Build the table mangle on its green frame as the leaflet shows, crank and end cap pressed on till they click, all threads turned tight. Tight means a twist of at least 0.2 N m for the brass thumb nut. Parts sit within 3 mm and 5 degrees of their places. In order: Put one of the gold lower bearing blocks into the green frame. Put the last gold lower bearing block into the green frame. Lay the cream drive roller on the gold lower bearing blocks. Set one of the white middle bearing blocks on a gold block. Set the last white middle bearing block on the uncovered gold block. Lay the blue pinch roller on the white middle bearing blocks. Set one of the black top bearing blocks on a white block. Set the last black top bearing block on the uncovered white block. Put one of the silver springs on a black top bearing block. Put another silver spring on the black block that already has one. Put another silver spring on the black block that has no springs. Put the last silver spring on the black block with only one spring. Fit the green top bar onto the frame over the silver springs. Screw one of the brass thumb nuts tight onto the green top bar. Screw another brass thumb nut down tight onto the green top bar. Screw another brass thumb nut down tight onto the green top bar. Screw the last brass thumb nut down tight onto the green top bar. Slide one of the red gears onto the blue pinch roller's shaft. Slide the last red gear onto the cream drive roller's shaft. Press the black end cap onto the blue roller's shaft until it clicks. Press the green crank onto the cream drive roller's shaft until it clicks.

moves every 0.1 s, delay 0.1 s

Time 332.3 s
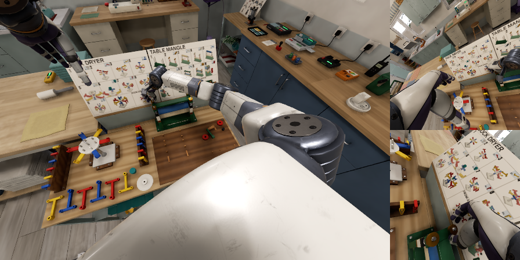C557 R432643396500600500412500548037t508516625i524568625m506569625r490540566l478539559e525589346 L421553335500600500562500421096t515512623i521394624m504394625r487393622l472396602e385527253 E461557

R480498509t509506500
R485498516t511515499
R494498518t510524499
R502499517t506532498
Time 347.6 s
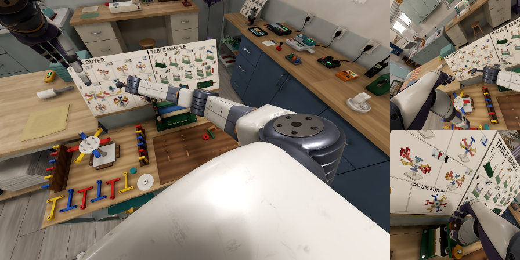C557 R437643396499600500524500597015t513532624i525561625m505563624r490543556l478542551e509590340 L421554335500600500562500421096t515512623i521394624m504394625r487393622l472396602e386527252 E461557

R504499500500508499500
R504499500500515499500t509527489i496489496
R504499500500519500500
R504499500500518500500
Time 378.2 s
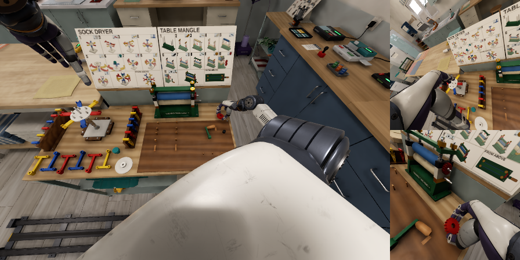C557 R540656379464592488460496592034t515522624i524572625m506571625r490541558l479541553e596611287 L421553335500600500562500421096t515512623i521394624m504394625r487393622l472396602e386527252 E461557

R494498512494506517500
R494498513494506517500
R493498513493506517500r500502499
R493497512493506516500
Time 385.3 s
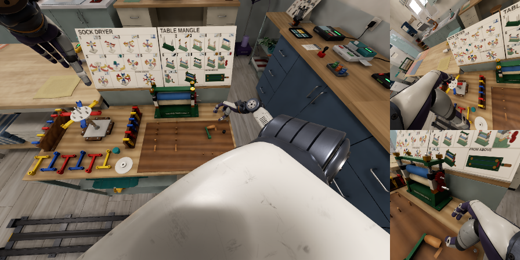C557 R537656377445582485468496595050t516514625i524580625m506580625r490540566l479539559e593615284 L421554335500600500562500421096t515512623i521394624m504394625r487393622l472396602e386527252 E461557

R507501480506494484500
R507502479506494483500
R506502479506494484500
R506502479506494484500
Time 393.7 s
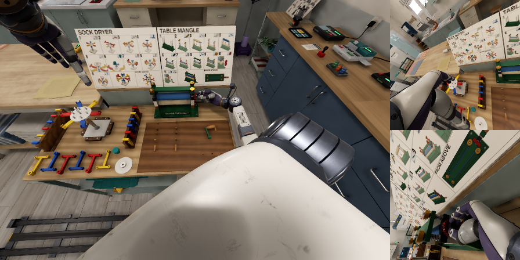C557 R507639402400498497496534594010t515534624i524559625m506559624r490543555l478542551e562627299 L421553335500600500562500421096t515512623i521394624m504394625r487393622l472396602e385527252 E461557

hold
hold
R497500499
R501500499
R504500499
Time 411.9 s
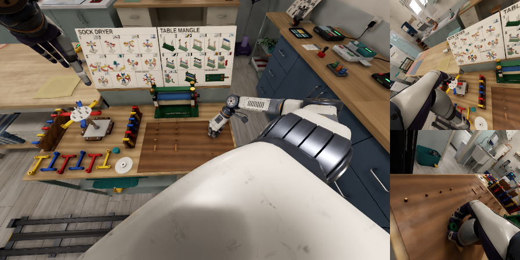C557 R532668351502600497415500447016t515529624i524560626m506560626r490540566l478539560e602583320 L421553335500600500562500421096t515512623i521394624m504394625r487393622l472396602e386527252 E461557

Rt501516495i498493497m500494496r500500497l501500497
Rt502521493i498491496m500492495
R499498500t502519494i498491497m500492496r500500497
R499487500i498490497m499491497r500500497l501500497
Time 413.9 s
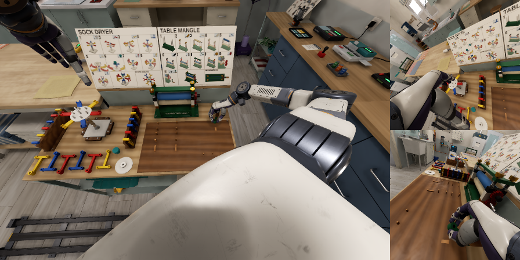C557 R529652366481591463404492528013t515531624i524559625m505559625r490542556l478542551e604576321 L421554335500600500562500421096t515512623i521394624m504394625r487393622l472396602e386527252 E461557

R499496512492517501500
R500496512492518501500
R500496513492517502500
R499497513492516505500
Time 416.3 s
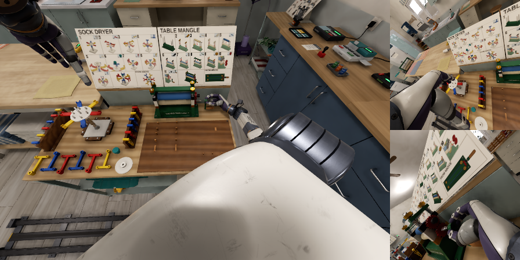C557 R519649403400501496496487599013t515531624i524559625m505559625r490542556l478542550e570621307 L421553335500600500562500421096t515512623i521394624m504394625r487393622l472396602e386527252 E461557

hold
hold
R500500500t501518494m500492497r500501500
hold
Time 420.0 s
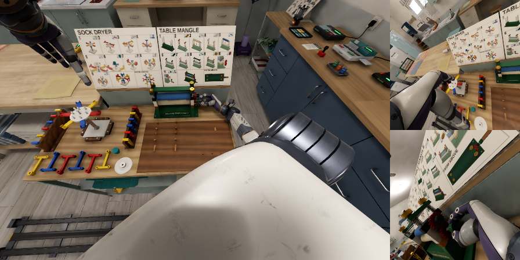C557 R509649403400502499499490599007t505533622i526554624m510557623r490543556l478542551e565623305 L421553335500600500562500421096t515512623i521394624m504394625r487393622l472396602e384527252 E461557

R498500501
Ri494486493
R497499500
hold
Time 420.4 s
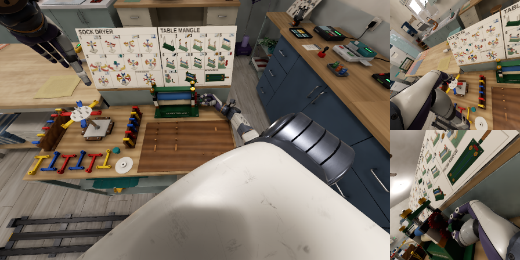C557 R510650404400502498498489599007t505533622i526554624m510557623r490543556l478542551e566623306 L421553335500600500562500421096t515512623i521394624m504394625r487393622l472396602e385527252 E461557

Rt511528490i495488495m496486494
Rt504510498i498496499m498495499
Rt500499500i501501500m500501500
Rt500497500i501503500m501503500
Rt501496500i501505500m502505500
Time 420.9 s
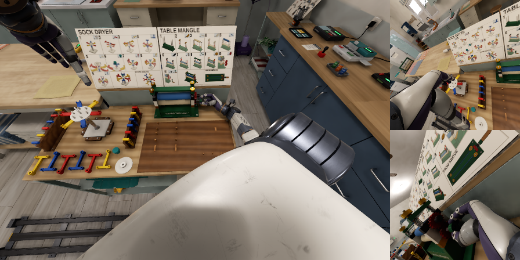C557 R510649404400502498498489599010t504531623i526555624m509558624r490543556l478542551e566623306 L421553335500600500562500421096t515512623i521394624m504394625r487393622l472396602e385527252 E461557

Rt506489500i500517500m501514500r500499502l501498502
Rt509489501i499515501m499513501r500498506l501497503
Rt508494501i499511501m496508501r500499505l500498505
Rt505499501i497503501m497502501r500499503
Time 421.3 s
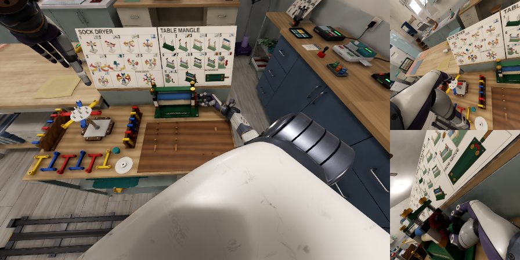C557 R510649404400502498497489599031t509522623i527568624m511570624r490542559l479540553e566623306 L421554335500600500562500421096t515512623i521394624m504394625r487393622l472396602e386527252 E461557

Rt503502501m497499501r500500502l500500502
R502500500r500500502l501500502
R509500500m499500500r500500502
R517500501r500500502
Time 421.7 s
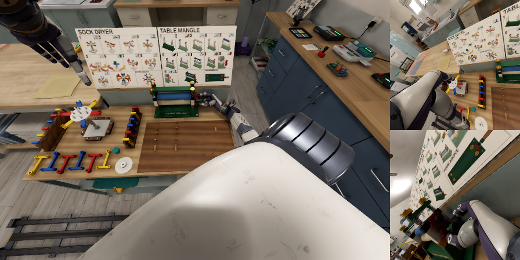C557 R510649404400502498497489599034t515522624i524571625m507571625r490541563l478539556e566623306 L421553335500600500562500421096t515512623i521394624m504394625r487393622l472396602e386527252 E461557

R520500501r500500502l500500502
R518500500
R511500500
Rr500499501
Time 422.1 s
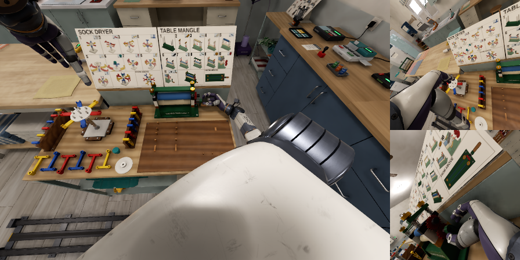C557 R518649404400502498497489599034t515522624i524571625m506572625r490541565l479539559e569622307 L421553335500600500562500421096t515512623i521394624m504394625r487393622l472396602e385527252 E461557

hold
hold
R501500503500504501500t500505500i500495500m500495500
R502500506500507501500e499503495
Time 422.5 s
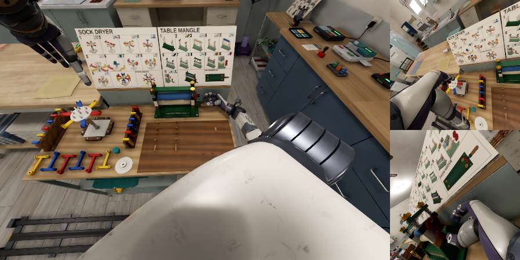C557 R518649404400502498498489599034t515522624i524571625m506571625r490540566l478539559e569622306 L421554335500600500562500421096t515512623i521394624m504394625r487393622l472396602e386527252 E461557

R500500507501508501500t500505500i500495500m500495500e497504494
R496499506501507501500t500505499i500497499m500498499e495504494
R491499503t501515496i499492498m500493498r500500498l500500498
R488500501500502500500t500505499i500497499m500498499r500500499l501500500
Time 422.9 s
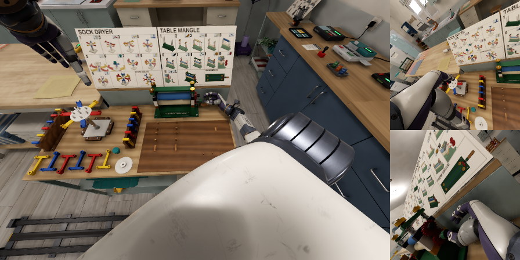C557 R518649407400500509509488599022t515529624i524565625m506566625r490540566l478539559e567624304 L421553335500600500562500421096t515512623i521394624m504394625r487393622l472396602e386527252 E461557

R487500500t501511497i499494499m500494499r500500498l501500498
R487500499t499492502i501504501m500503501r500500501l500500501
R485500499t499489503l500500501
R482500500t499486504
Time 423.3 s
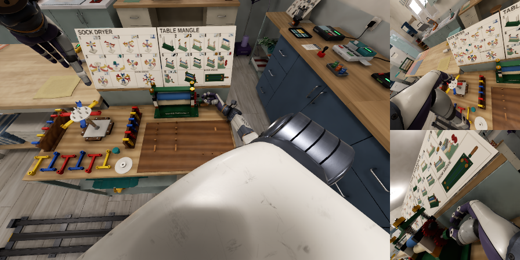C557 R514649407401500510510488599007t516539621i523560624m506561624r490540564l479539558e565624304 L421553336500600500562500421096t515512623i521394624m504394625r487393622l472396602e385527253 E461557

Rt499484504r500500501
R482500499t499483504
Rt499481505
Rt499480505
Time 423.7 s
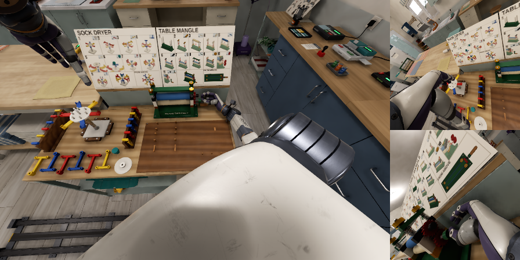C557 R513649407401500510510488599013t516537621i524565625m506565625r490540566l479539559e563624304 L420553335500600500562500421096t515512623i521394624m504394625r487393622l472396602e384527252 E461557

R483499498t499471504i500507500m500507500
R491499498t499469503
R501500498t499467502
R512501497500499497500t499466502m500502501
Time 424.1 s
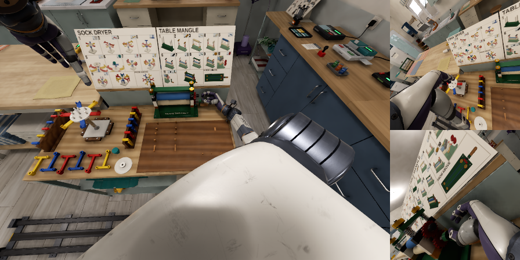C557 R515649408400500510510488599025t515531623i524571625m506570625r490540566l479539559e565624304 L421553335500600500562500421096t515512623i521394624m504394625r487393622l472396602e384527252 E461557

R520501498499500495500t499477501
R520502499498501490500t500498500
R513505500497501486500t501516500
R507505501496500483500t501518499
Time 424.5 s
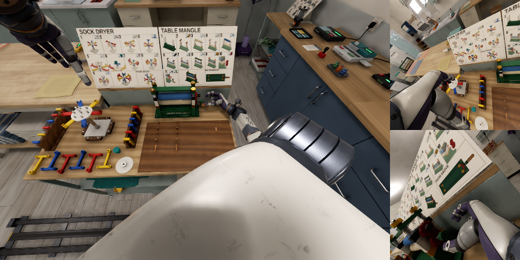C557 R522650407401511510509489599052t515505625i524572625m506572626r490540566l479539559e574621302 L421553336500600500562500421096t515512623i521394624m504394625r487393622l472396602e386527253 E461557

R504505500496500482500t500513499
R503505500496500482500
R503505499496500482500t500503500e532474509
R504505500496500482500
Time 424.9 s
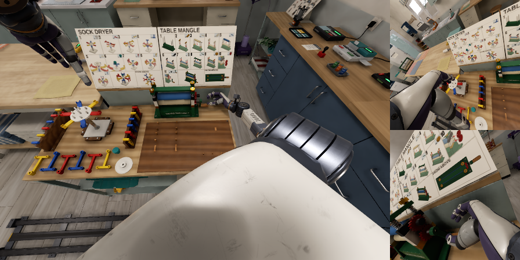C557 R524653407406533509507493600037t515520624i524572625m506572626r490540566l479539559e583616302 L421554335500600500562500421096t515512623i521394624m504394625r487393622l472396602e386527252 E461557

R505505500496501482500
R504506501496501483500
R501506501496500484500
R494511500497500487500
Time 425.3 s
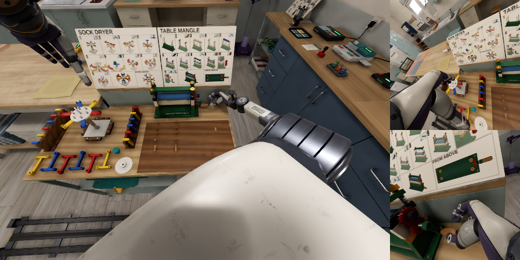C557 R526656407418556507506498600035t515522625i524572625m506572626r490540566l479539559e595602310 L421554335500600500562500421096t515512623i521394624m504394625r487393622l472396602e385527252 E461557

R488515500498500491500
R485517501
R486514502
R490509500
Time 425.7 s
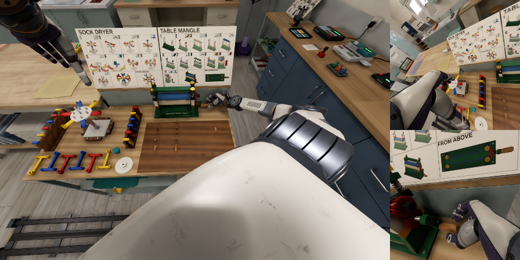C557 R522663407426567504506500600035t515522625i524572625m506572626r490540566l479539559e595593321 L421554335500600500562500421096t515512623i521394624m504394625r487393622l472396602e386527252 E461557

hold
hold
hold
Rt500512500i500489501m500487500
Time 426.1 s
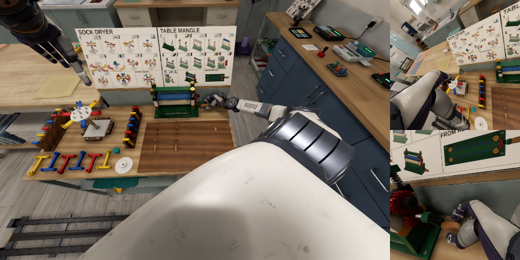C557 R520665407426567504506500600035t515522625i524572625m506572626r490540566l479539559e594593321 L421554335500600500562500421096t515512623i521394624m504394625r487393622l472396602e386527252 E461557

hold
Rt500512500i499488500m500488499
Rt500505498i499497498m500497498
Rt501512496i499495498m499495497r500500497l500500498
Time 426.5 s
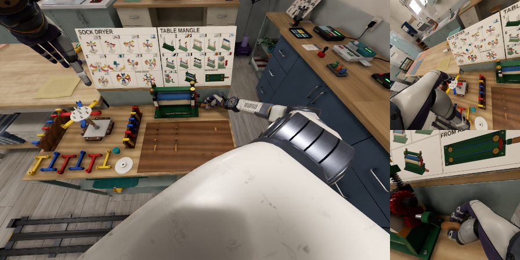C557 R520665407426567504506500600017t515530625i524562626m507562626r490540566l479539559e594593321 L421554335500600500562500421096t515512623i521394624m504394625r487393622l472396602e386527252 E461557

Rt502520493i499492497m499492496l501500497
R500500498t502520493i498491497m499491496r500500497
R500501493i498490497m500490496r500500497l501501497
R501501490r500500497
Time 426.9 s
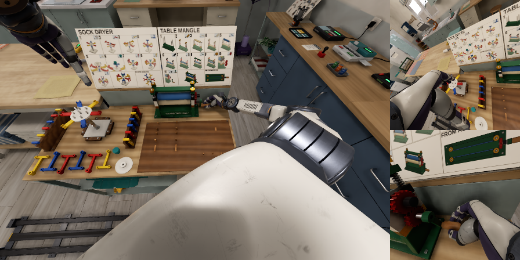C557 R520665406426567504506500600015t515533624i524563625m506562625r490540563l479539556e594593321 L421554335500600500562500421096t515512623i521394624m504394625r487393622l472396602e386527252 E461557

R502501490t502512497i499492498m500492497l500500498
R504500493t501514496i499490497m500491496r500500497l500500498
R507499497t500515495i498489496m500490495l500500498
R507499499t499517494i498487496m500489495r500501497l500501498
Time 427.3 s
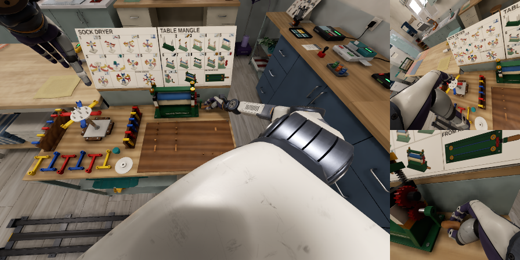C557 R521665403426567504506501600015t517534624i524564626m506562626r490540560l479540554e596592320 L421554335500600500562500421096t515512623i521394624m504394625r487393622l472396602e386527252 E461557

R505499499501500500500l500501498
hold
R504499500t497516494r500501499l500501499
hold
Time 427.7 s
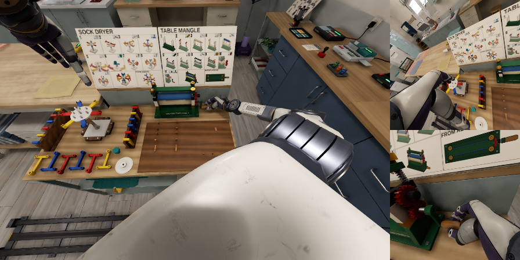C557 R522665403426567504506500600014t518534624i524564626m507562626r490541557l478541551e597594318 L421554335500600500562500421096t515512623i521394624m504394625r487393622l472396602e386527252 E461557

R502499499
R500499497r499501499
R499499496
hold
hold
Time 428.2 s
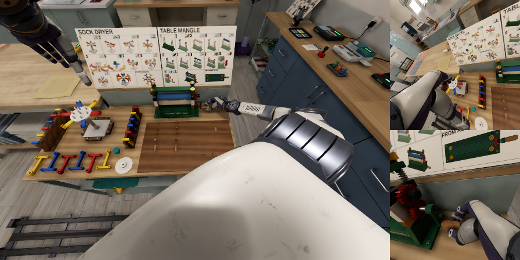C557 R521665402426567504506500600014t518534623i524564626m507562626r490542556l478541551e597592319 L421554335500600500562500421096t515512623i521394624m504394625r487393622l472396602e386527252 E461557

Rt496515495m499488494r500501499
hold
Rt498508498i499493498m500494498
Rt501500500i501500500m501500500r500499500
Rt500498500i500502500m500502500
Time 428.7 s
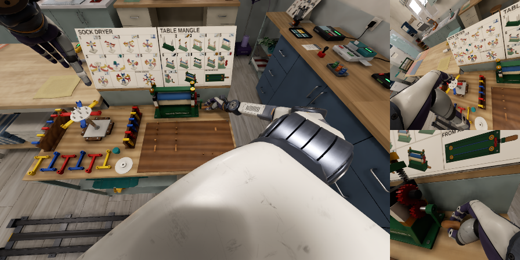C557 R521665402426567504506500600015t517534624i524565626m506563626r490543556l478541551e597592319 L421554335500600500562500421096t515512623i521394624m504394625r487393622l472396602e386527252 E461557

Rt500496500i500504500m500504500
Rt499490500i499508499m500509499r500499502l500499501
Rt498489500i499506499m500509498r500499504l501497503
Rt498493500i500503499m500505499l501498505
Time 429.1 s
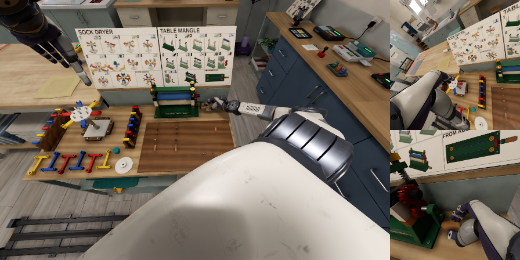C557 R521665402426567504506500600028t517527624i524571626m507569626r490541557l478541552e597592319 L421554335500600500562500421096t515512623i521394624m504394625r487393622l472396602e386527252 E461557

Rr500499506
Ri500499500m500499500
Rt499500501m500499500r500500504l500500502
Rr500500502l500500502e500503497
